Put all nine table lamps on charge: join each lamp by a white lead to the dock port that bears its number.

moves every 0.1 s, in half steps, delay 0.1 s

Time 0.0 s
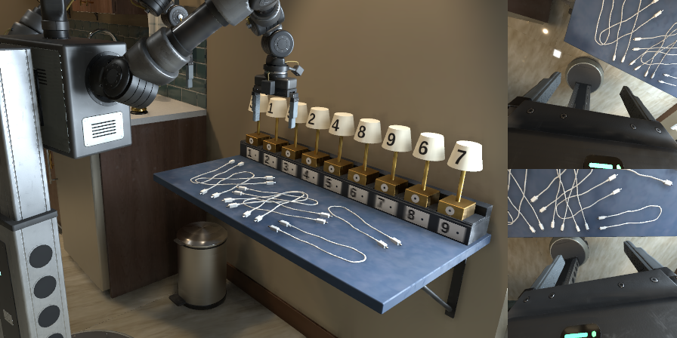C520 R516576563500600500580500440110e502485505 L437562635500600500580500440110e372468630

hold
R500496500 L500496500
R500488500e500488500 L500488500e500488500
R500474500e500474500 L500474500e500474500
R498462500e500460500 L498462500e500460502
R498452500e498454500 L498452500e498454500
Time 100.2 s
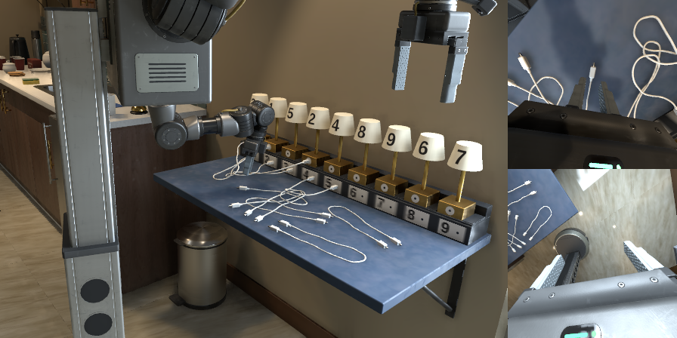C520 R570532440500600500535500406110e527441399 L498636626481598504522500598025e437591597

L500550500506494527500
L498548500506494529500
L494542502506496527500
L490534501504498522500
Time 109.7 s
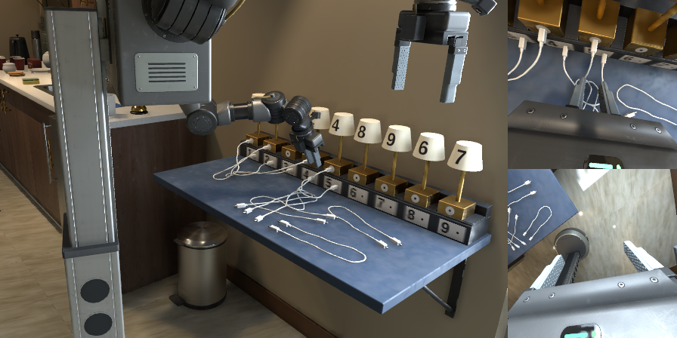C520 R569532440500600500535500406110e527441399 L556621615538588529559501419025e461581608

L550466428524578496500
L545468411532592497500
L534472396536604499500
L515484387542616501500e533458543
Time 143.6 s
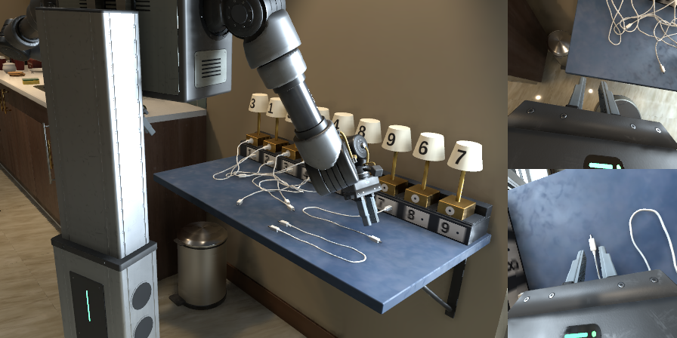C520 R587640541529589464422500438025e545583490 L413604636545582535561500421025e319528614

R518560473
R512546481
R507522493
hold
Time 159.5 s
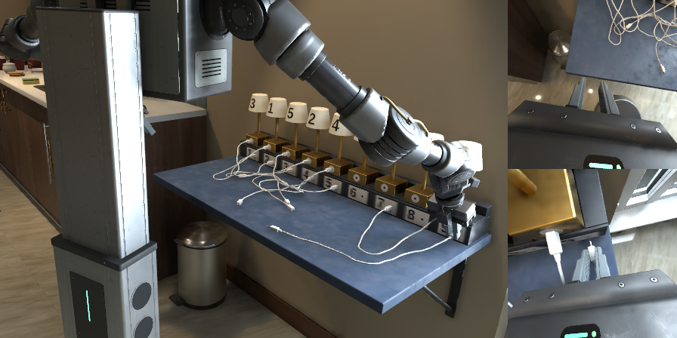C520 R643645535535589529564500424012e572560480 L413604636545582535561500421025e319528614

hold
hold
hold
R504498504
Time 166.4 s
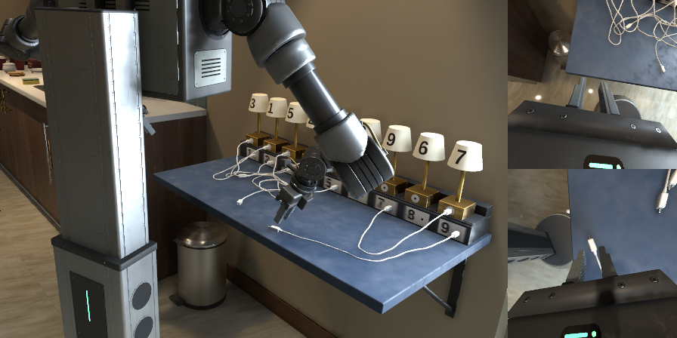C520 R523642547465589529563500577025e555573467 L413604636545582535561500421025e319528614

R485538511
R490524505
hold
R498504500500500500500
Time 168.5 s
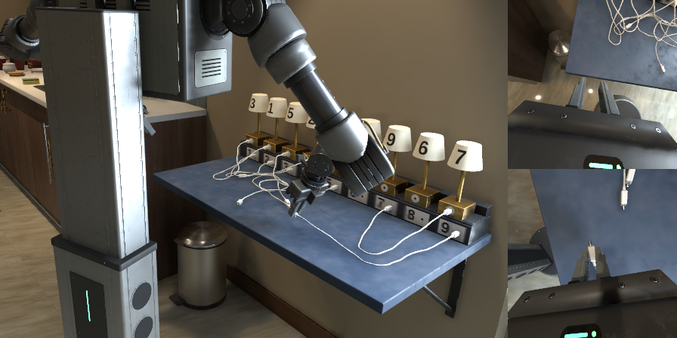C520 R536640556475589538583500555012e556573469 L414604636545582535561500421025e319528614

R558490525500540500500
R558492525500540500500
R558492525500540498500
R556492525500540498500
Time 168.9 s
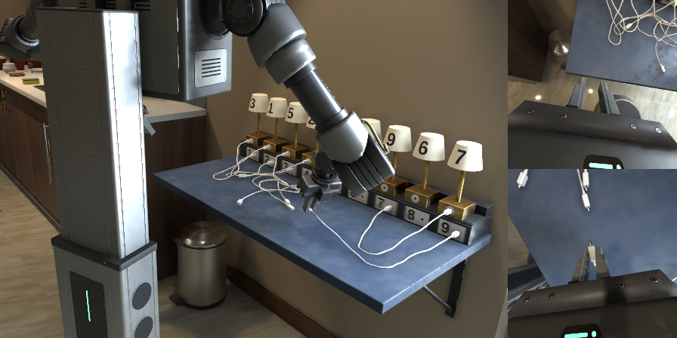C520 R546639560484589542594501534012e557573469 L414604636545582535561500421025e319528614

R558490525500542498500
R558492523500540500500
R556492525500540500500
R556492525500540500500e490512521
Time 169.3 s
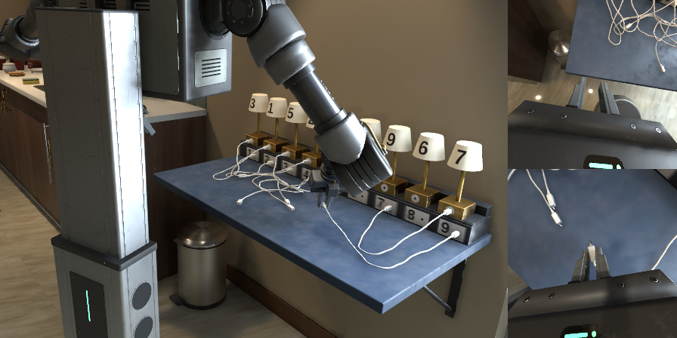C520 R557637565497589545600500507012e556574471 L413604636545582535561500421025e319528614

R558492525500540500500e490514523
R556492523500540500500e494510526
R556490525500540498500
R558490525500540498500
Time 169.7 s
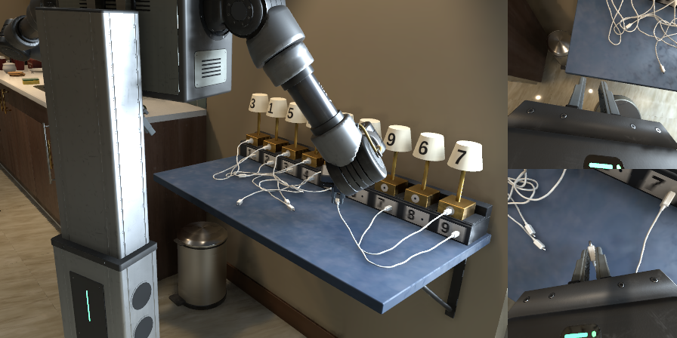C520 R569636570509589544598501479012e555576476 L414604636545582535561500421025e319529614

R556492525500540500500
R558492525500540500500
R556490525500540498500
R558490525500540498500
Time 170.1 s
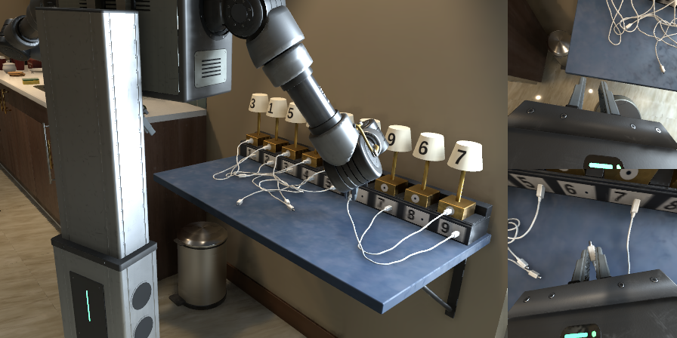C520 R580634575520589540589501454012e554577483 L414604636545582535561500421025e319528614

R556490525500540500500
R558492525500540500500
R558492529500534500500
R558496533500522498500
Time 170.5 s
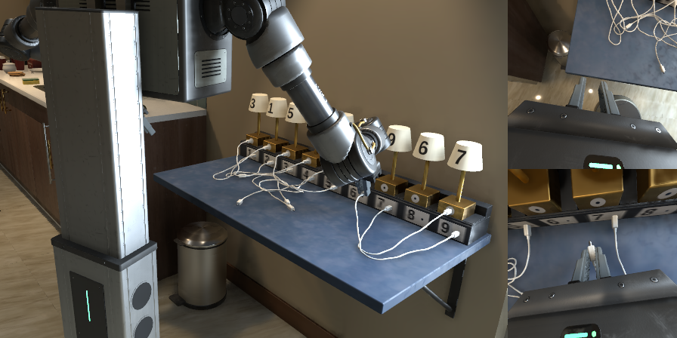C520 R592632580531589533573501431012e554577492 L413604636545582535561500421025e319528614

R544496530500512498500
R523498516
hold
hold
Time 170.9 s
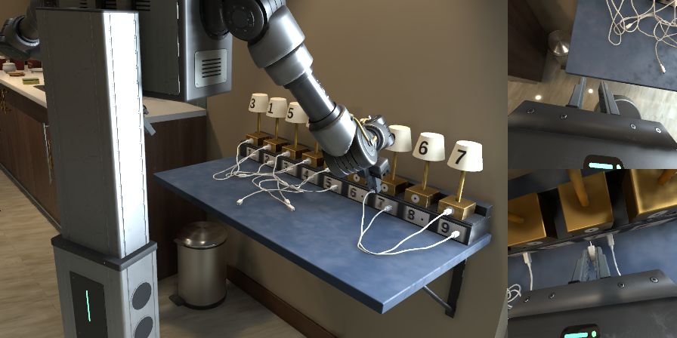C520 R600632585535589530565500424012e556575500 L414605636545582535561500421025e319528614

hold
hold
R510498501
R518496503
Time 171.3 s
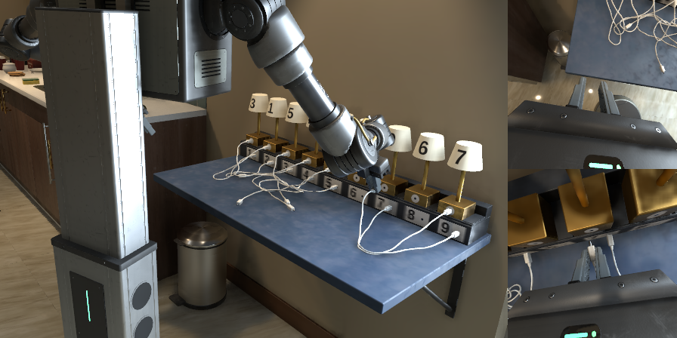C520 R600631585535589530565500424012e557575499 L414604636545582535561500421025e319528614

R522494506
R519496510
R519498512
R517500513
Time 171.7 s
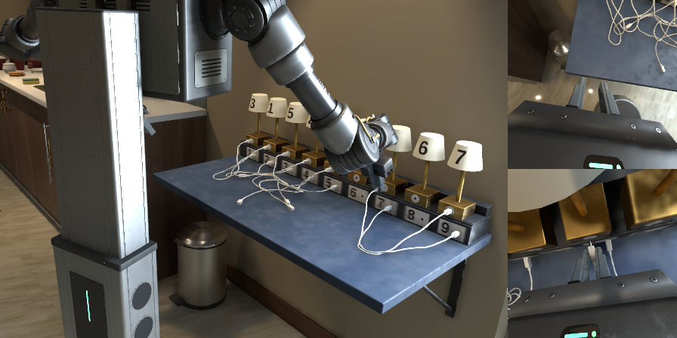C520 R604631586535589530565500424012e558573501 L414604636545582535561500421025e319528614

R517500515
R519498518
hold
R513500511
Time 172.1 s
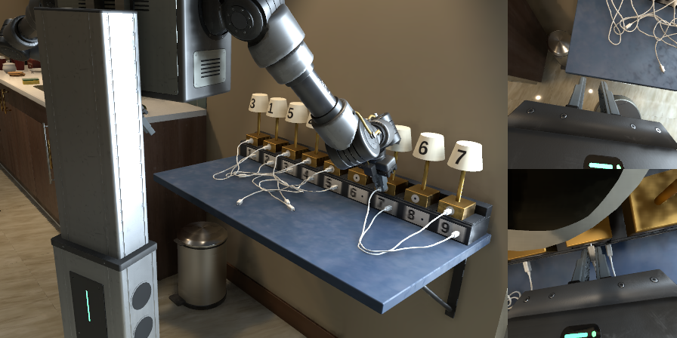C520 R606631588534590529565500424012e559572505 L413604636545582535561500421025e319528614

R509498509
hold
hold
L502500502
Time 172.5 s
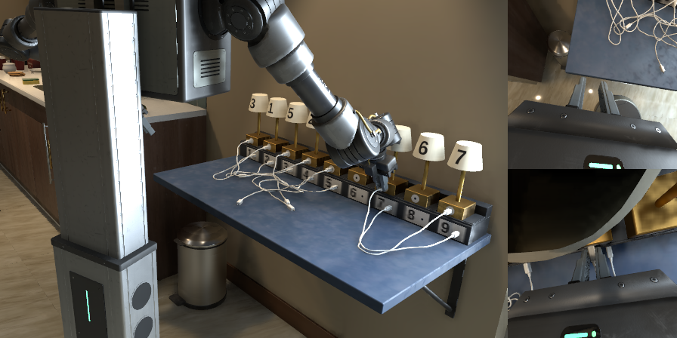C520 R606631588534590529565500424012e559571505 L413604636545582535561500421025e319528614

hold
R506498506
R500498500 L504502502
R498498498502500498513
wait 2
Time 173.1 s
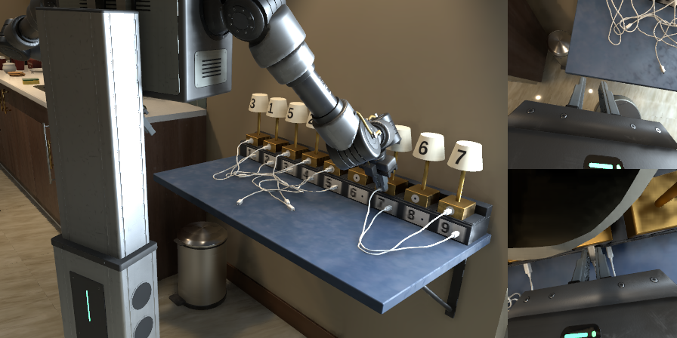C520 R606631588535589529565500424012e559572504 L414605636545582535561500421025e319529614

R498500500500500500500
R492488497500502500500
R483466493500506502500
R469458491500516502500
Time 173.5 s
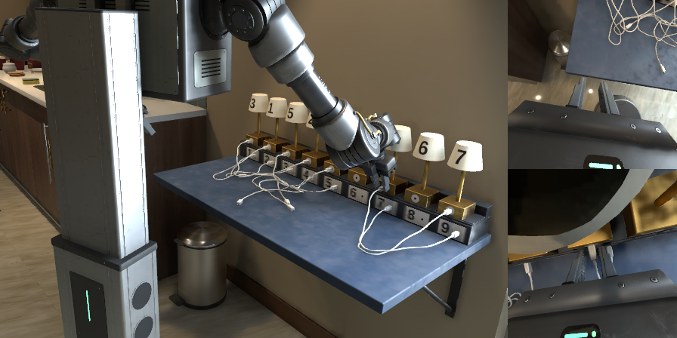C520 R606630588535589529564500424025e559572504 L413604636545582535561500421025e319529614

R454468492498528504500
R444486498496536504500
R440500501496540506500
R442508503496542506500
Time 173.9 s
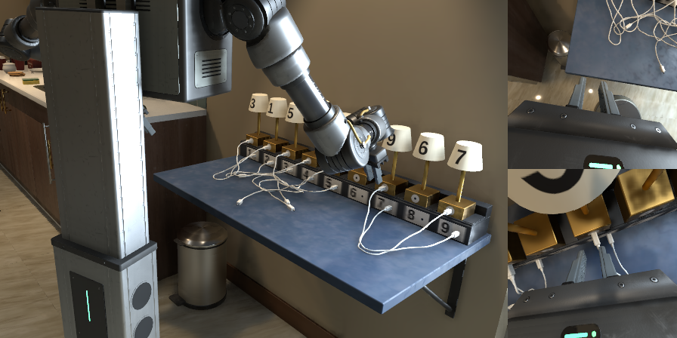C520 R596624586538590521548500413025e550578507 L413604636545582535561500421025e319529614

R444508503498542506500
R444508502498540506500
R444508502498540506500
R442510501498540506500
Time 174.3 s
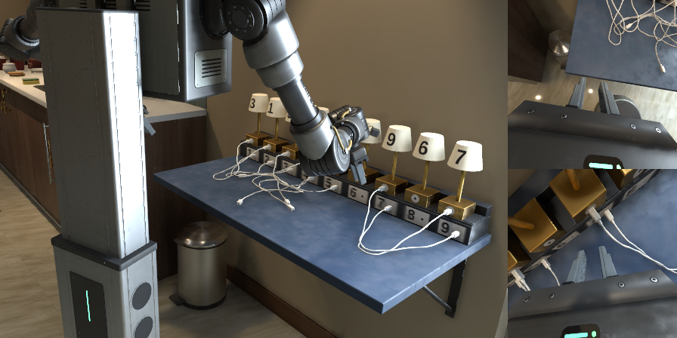C520 R587626587538592510526500403025e543581511 L414605636545582535561500421025e319529614

R442510501500542506500
R444510502499540508500
R444508503499540508500
R444508503500540506500
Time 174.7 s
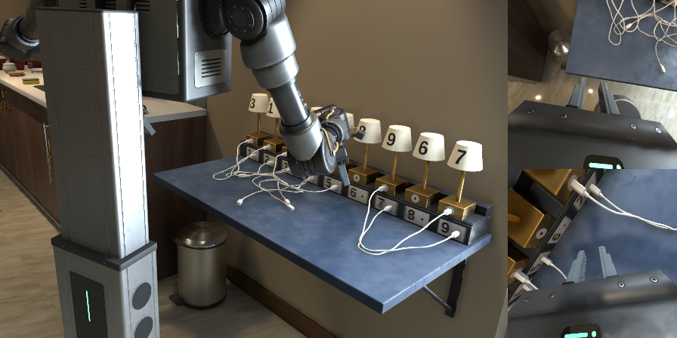C520 R575627587535594500498500400025e536583515 L414605636545582535561500421025e319529614

R444508502502542506500
R444508502502542506500
R444508502502540506500
R444508503502540506500
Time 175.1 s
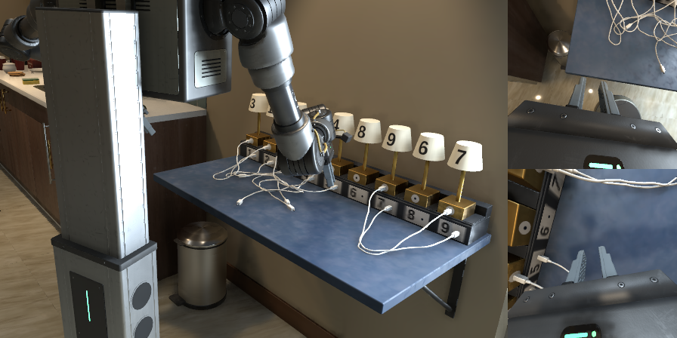C520 R563629588528595490466500406025e529584519 L414605636545582535561500421025e319529614

R444510502504540506500
R444510503504542506500
R442508501504540506500e465506511
R444506503504540504500e465506511
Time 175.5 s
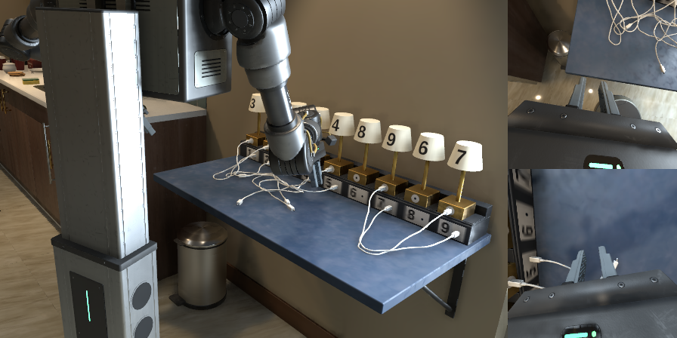C520 R552631589521597485442500419025e523585522 L414605636545582535561500421025e319529614

R444508502504540504500
R444510502506540504500
R446512502506540504500
R454522500504534504500
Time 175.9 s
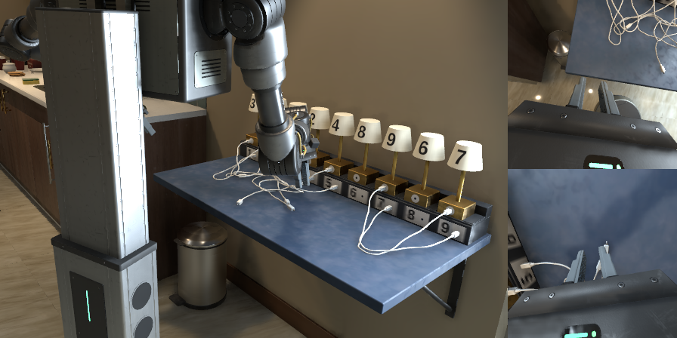C520 R540633589513598484422500437025e517587522 L414605636545582535561500421025e319529614

R466536499502526502500
R478536496502516500500
R490522497
hold
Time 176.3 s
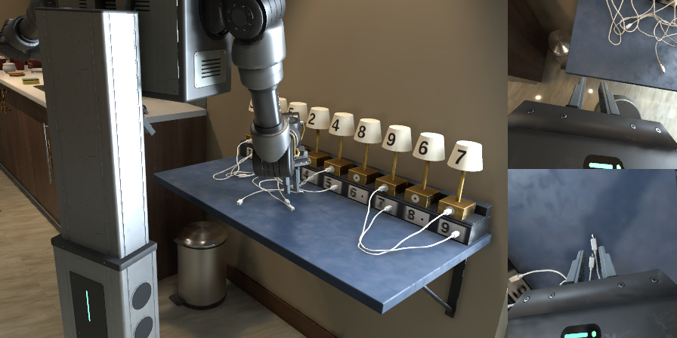C520 R534638589510598483413500451025e515587522 L413605636545582535561500421025e319529614

hold
hold
R498514502490502495500
R496526504481504490500
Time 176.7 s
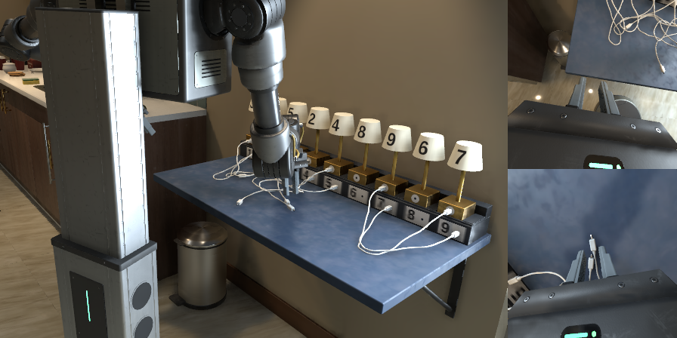C520 R534639589510598483413500451025e515588521 L414604636545582535561500421025e319529614

R496534506475506488500
R498532504475506488500
R500532498477504488500
R505528492479502488500
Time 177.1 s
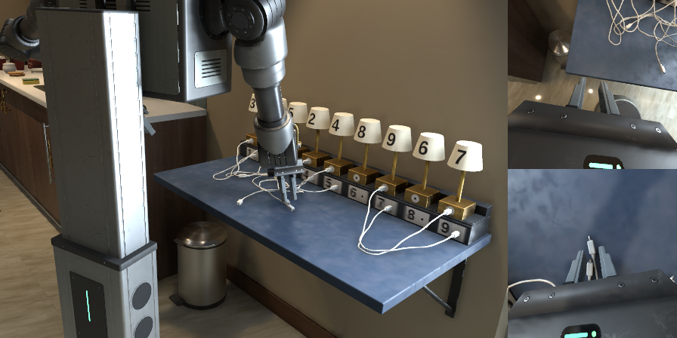C520 R533646589517593467411500455025e517583530 L414605637545582535561500421025e319529614

R505522490
R505516492496500498500
R502510494500500500500
hold
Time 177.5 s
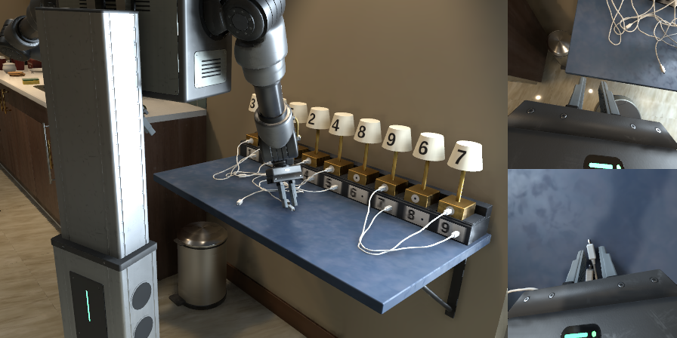C520 R534650588520589459411500455025e518580535 L414605636545582535561500421025e319529614

hold
R500500500500500500475
R500500500
hold
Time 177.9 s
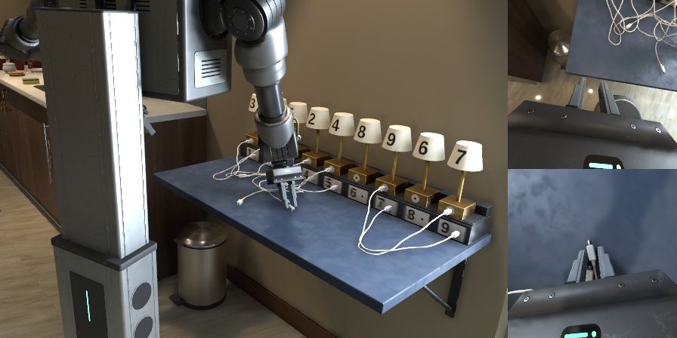C520 R534650588520589459411500455014e518580535 L414605636545582535561500421025e319529614

hold
R500498500502500500500
R500492500510500505500
R500484500517500509500
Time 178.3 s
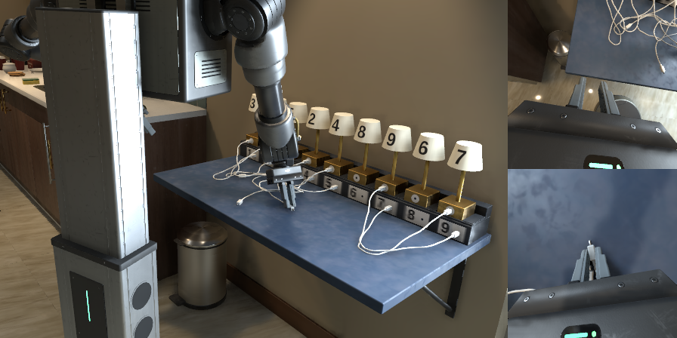C520 R534650588520589460411500455012e518580535 L414605636545582535561500421025e319529614

R500474498525500514500
R504462498529498514500
R512446499527488514500
R522434502519476510500
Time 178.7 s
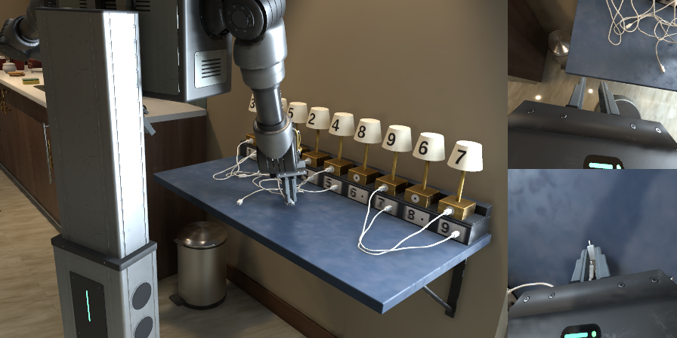C520 R535644588512596477411500454012e517585525 L414604636545582535561500421025e319529614

R532446505508466505500
R536468505498462500500
R540488505494460496500
R540492505494458496500
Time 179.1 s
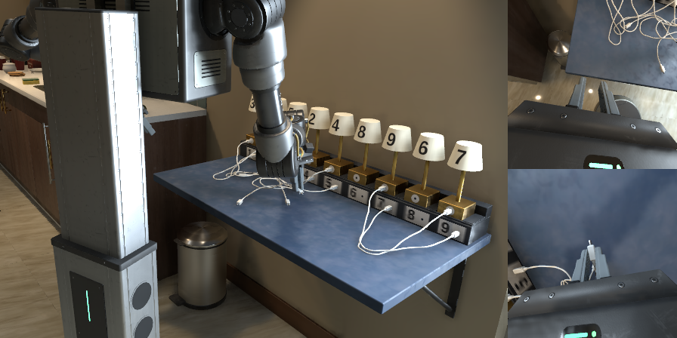C520 R542635589515598484426500433012e519587521 L413605636545582535561500421025e319529614

R540494505494458496500
R538494503496460496500
R540494505496460494500
R540494505498458494500
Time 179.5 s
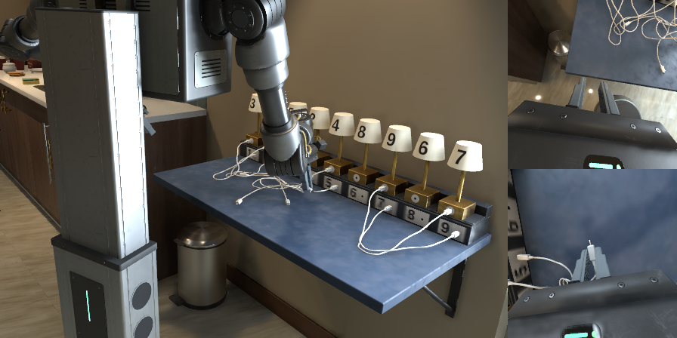C520 R549634589522596486448500415012e524586521 L414604636545582535561500421025e319529614

R540494505498458494500
R540494505498460494500
R540494505498460494500
R538494503498460494500
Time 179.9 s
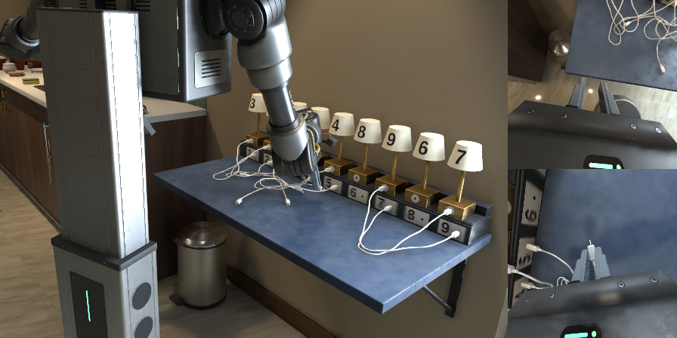C520 R556633590529595491470500405012e528585520 L414605636545582535561500421025e319529614

R538494503498460494500
R538494503498460494500
R540494505500458494500
R540496505500458494500
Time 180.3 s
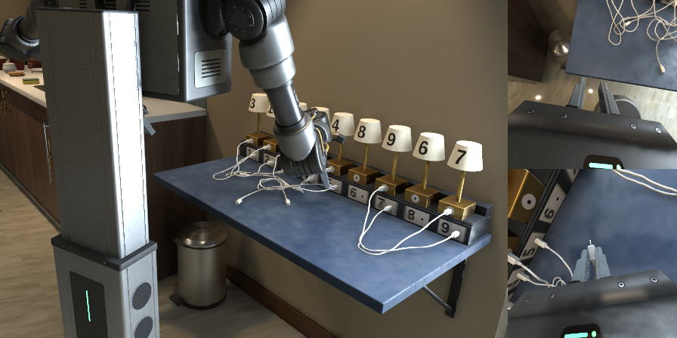C520 R564632591534594499498500400012e533584517 L414605636545582535561500421025e319529614

R540494505501460492500
R538494505503460492500
R540494503502460494500
R538496503502460494500
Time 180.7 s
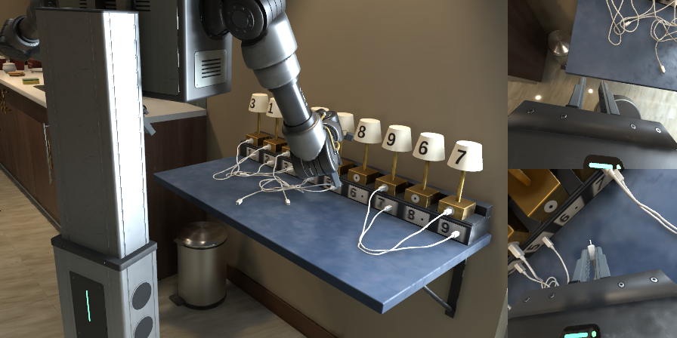C520 R571631592538592510526500403012e539583513 L414605636545582535561500421025e319529614

R540494505502460494500
R540494505502458494500e546480478
R546498508504458496500
R549506514504462496500
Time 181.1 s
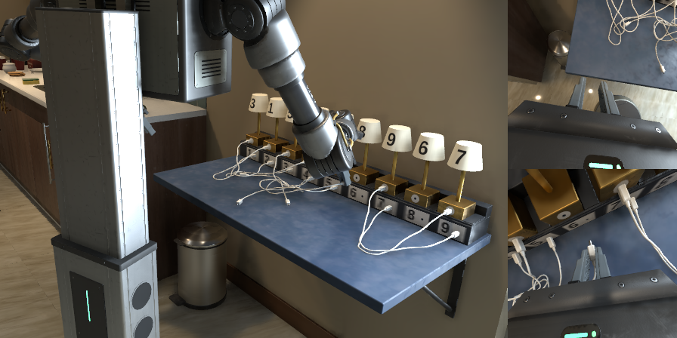C520 R579630593537590522552500414012e546580509 L414604636545582535561500421025e319529614

R552532524504474498500
R548560528502486498500
R532572521
R515566509
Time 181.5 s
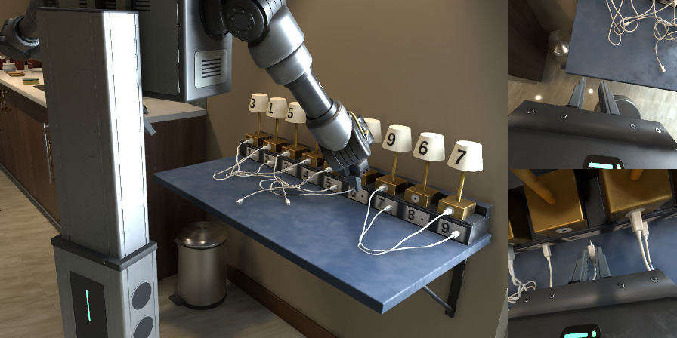C520 R589638598534589529565500424012e555574509 L414604636545582535561500421025e319529614

R502542500
R498516498
hold
R500500500
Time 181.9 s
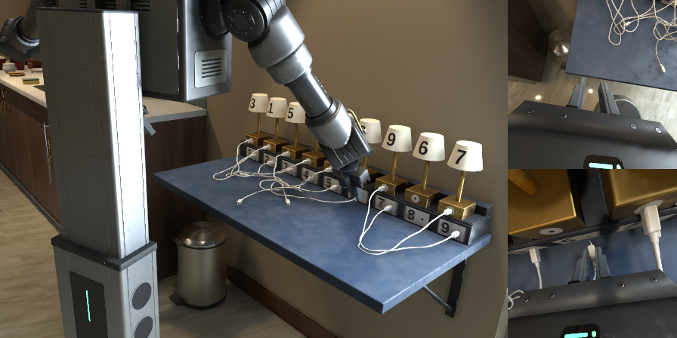C520 R590645598534589530565500424012e555573511 L414604636545582535561500421025e319529614

hold
hold
hold
hold
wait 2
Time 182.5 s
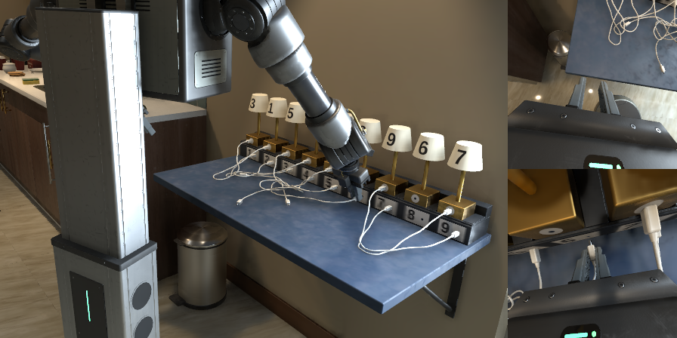C520 R590645598535589530565500424012e555573511 L414604636545582535561500421025e319529614

hold
R502498504
R506496506
R507496509
R509500507
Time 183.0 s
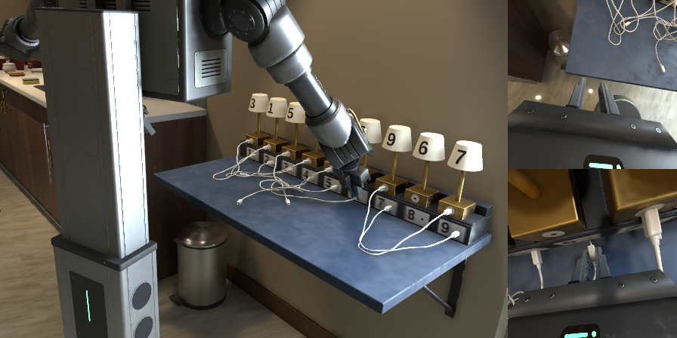C520 R591644599535589530565500424012e555573512 L414604636545582535561500421025e319529614

R511502509
R515500513
R521498518
R523498518
